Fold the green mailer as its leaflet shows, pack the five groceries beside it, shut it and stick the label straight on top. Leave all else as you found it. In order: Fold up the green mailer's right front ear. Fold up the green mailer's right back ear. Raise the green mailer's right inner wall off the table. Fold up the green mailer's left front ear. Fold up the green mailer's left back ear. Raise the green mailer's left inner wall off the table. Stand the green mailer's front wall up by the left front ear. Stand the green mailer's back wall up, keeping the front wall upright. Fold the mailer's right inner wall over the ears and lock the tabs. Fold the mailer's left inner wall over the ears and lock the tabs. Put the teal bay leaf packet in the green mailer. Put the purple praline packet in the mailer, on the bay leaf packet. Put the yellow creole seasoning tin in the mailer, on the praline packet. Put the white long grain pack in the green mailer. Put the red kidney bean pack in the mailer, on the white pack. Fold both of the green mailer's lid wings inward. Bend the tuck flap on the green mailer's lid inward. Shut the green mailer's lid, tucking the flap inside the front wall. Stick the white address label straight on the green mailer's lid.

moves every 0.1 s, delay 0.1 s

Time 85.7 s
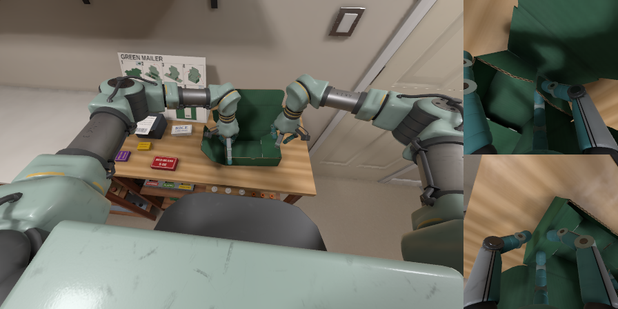C557 R550631353493600500400493501035t500474646i522509644m476514647e605561306 L495641357500600495409502541066t500510645i594448631m497496641e432564332 E506556

R506505499501501524500i497499499
R506503498501500523500i490489497
R506503499500500524500i489488497m500497500
R504502499500500524500i493493498m500496500
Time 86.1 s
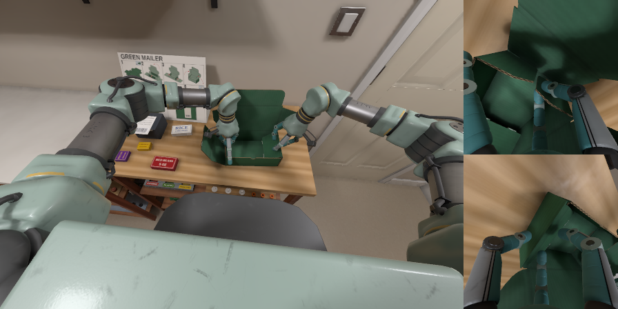C557 R550633352465594501406465501043t500474646i529521649m478515647e614569296 L495641356500600495409502541066t500510645i594447631m498496641e432564332 E506556

R502497499500501524500i497497499
R499493499500501522500i498497499m500496499
R496493499500500518500m500497500
R495495499500500513500i500499500
